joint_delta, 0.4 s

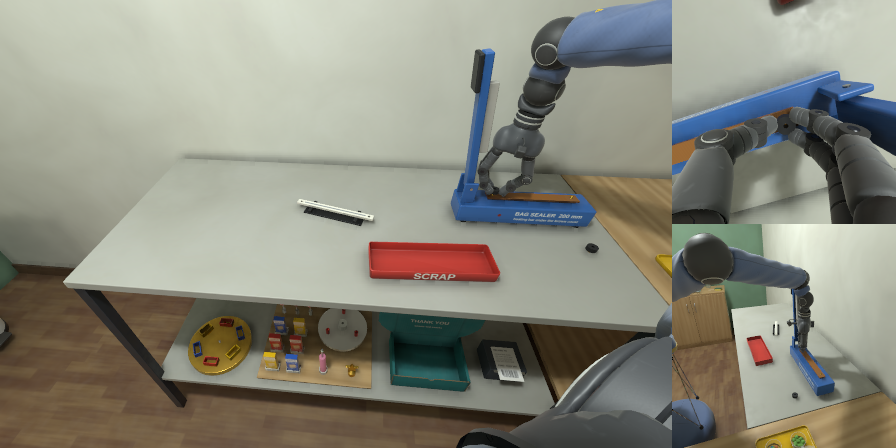R joints -16 113 2 98 -69 21 67, 600 -748 101, 3 5 -100, 77 63 5, 13, tips 0 -19 177, 15 16 177, -15 17 178. Torso joints 566. Camera 130 -45 590, 69 -32 -65, -42 -91 -1

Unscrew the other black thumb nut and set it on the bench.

R500552443507574536059487t500512496i500495498m500492497 T498
